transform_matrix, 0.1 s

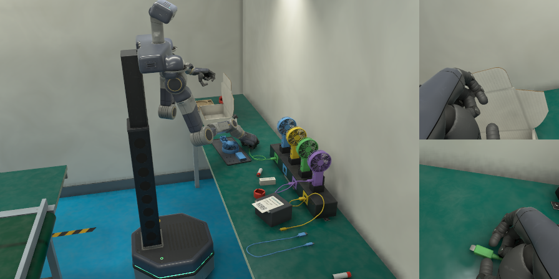R 517 40 -4, 12 43 -89, 96 -28 0, 9, tips 18 30 106, 18 64 107, 6 44 74, -10 40 66, -21 39 60. L 350 349 305, 44 -16 -88, -87 -34 -36, 17, tips 17 -25 106, 17 -70 108, 6 -44 74, -10 -41 66, -21 -39 60. Base. Camera -95 -1991 1051, 16 89 -43, 98 -20 -4
right matrix: 0.251 0.960 0.124 0.517 0.859 -0.280 0.430 0.040 0.447 -0.001 -0.894 -0.004; gripper: 0.009; thumb: 0.018 0.030 0.106; index: 0.018 0.064 0.107; middle: 0.006 0.044 0.074; ring: -0.010 0.040 0.066; little: -0.021 0.039 0.060
left matrix: 0.245 -0.865 0.438 0.350 -0.925 -0.344 -0.163 0.349 0.291 -0.365 -0.884 0.305; gripper: 0.017; thumb: 0.017 -0.025 0.106; index: 0.017 -0.070 0.108; middle: 0.006 -0.044 0.074; ring: -0.010 -0.041 0.066; little: -0.021 -0.039 0.060
base: 0.000 0.000 0.000

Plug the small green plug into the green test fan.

right matrix: 0.254 0.960 0.118 0.516 0.860 -0.280 0.426 0.040 0.442 -0.007 -0.897 -0.011; gripper: 0.006; thumb: 0.018 0.034 0.107; index: 0.018 0.060 0.108
left matrix: 0.245 -0.866 0.436 0.351 -0.925 -0.344 -0.164 0.349 0.292 -0.363 -0.885 0.305; ring: -0.010 -0.040 0.066
